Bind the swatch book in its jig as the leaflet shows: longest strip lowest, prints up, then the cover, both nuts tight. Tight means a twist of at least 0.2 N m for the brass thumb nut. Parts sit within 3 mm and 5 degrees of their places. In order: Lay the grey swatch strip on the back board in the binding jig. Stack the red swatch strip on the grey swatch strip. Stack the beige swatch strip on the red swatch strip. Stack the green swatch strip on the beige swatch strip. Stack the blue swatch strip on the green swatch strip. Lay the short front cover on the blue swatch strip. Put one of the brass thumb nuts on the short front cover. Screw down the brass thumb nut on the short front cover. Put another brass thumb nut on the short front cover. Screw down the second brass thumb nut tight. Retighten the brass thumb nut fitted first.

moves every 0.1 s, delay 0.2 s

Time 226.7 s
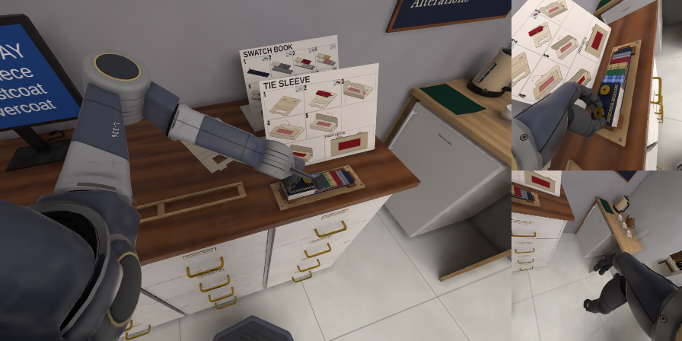C550 R624588242500600499551500586063t515508624i524585625m506586625r490540566l479539560e589539287 L525633350499600501441500419018t516468624i524435625m506436625r490458556l478459551e440545333 E521550

L500499498499501500500t500502500i500498500m500498500
Lt500502500i500498500
hold
Li499500500
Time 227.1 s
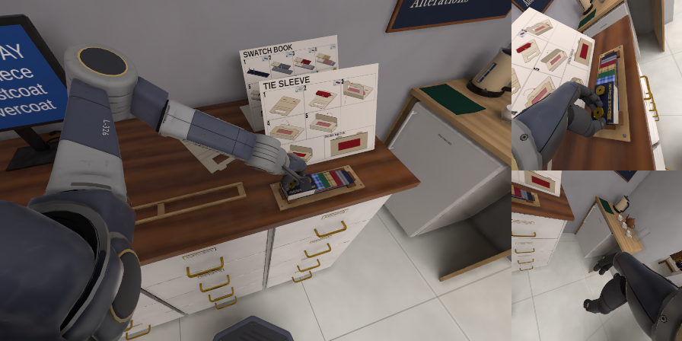C550 R624588242500600500551500586063t515508624i524585625m506586625r490540566l479539560e589539287 L525633350500600500428500430021t515470624i524433625m506434625r490459556l478460552e437543333 E521550

Li500501500
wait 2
L499500499500486500500
L500500499500471500500e513515506
L500500499500459500500e529516507
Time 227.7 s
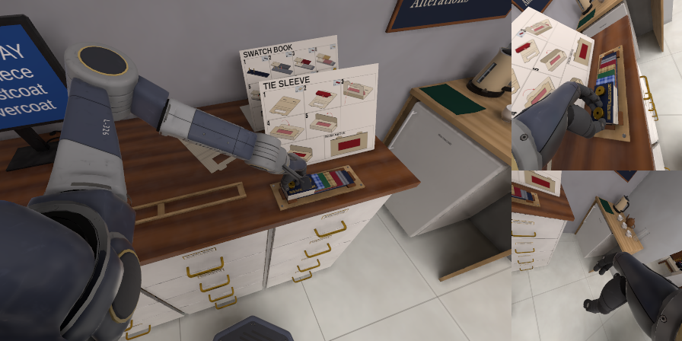C550 R624588242500600500551500586063t515508624i524585625m506586625r490540566l479539560e589539287 L525633350500600500428500430023t515471624i524433625m506433625r490459556l478460552e437543333 E521550

L500500499501450500500m500501499
L500499499501446500500e549518504
L500499499501445500500
L500499499500445501500e548518498
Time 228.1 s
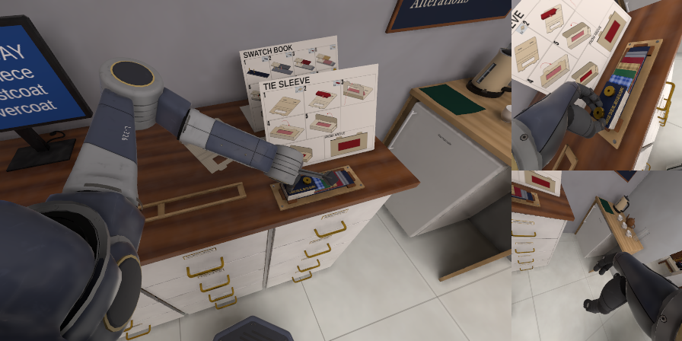C550 R624589242500600500551500586063t515508624i524585625m506586625r490540566l479539560e589539287 L525634350500600500478500402023t515471624i524433625m506433625r490459556l478460552e447551336 E521550

L500500499500445501500
L499499500500445500500e540520492
L498500499500446500500m500500501
L499500499500455500500t500501500r500500501
